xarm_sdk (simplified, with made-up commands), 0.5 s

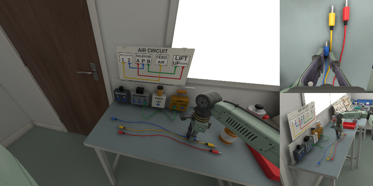R 651 -36 21, 0 0 -100, -98 -22 0, 12. Base. Camera 233 44 517, 72 41 -55, 50 -87 0
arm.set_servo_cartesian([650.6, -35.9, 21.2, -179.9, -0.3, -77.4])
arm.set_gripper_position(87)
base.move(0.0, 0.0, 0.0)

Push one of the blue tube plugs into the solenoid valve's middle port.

arm.set_servo_cartesian([648.0, -3.9, 62.2, -173.6, -0.5, -69.3])
arm.set_gripper_position(1)
